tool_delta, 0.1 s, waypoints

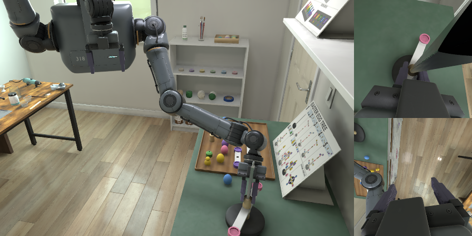R -248 294 907, 0 100 0, -99 0 -17, 94. L 240 703 685, -20 76 -61, -95 -1 30, 27. Base. Camera 816, -1 48 88, 100 1 0

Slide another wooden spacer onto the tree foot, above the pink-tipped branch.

R500500501 L497499503500499500514 B500500500
